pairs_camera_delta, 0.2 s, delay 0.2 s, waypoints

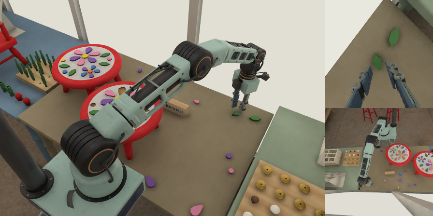R 336 -5 1188, 0 69 72, 38 67 -64, 38. Base. Camera 917, -1 -69 -73

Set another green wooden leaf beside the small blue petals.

position x=+6 y=+6 z=+11 rotation rx=+0.4 ry=+0.5 rz=-0.3 | base forward=+0 left=+0 turn_left=+0.0
